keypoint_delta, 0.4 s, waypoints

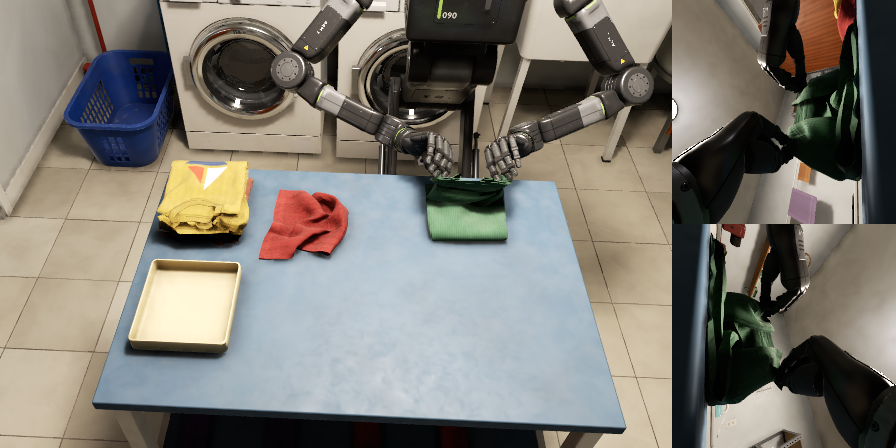R 240 932 1028, -4 7 -100, 79 -61 -7, 0, tips 16 48 124, 19 60 125, 3 49 126, -12 48 121, -27 49 110. L 388 932 1022, -4 7 -100, 79 61 1, 0, tips 17 -47 124, 23 -61 127, 3 -46 124, -13 -47 122, -28 -49 109. Base. Camera 1034, 1 73 69, 100 -2 0

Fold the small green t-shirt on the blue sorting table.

R499475484500505500500505500t506542472i501476489m502486491r500500500l500500500 L498474484501506501501506500t504459472i496532484m503509495r500500500l500500500 B500500500
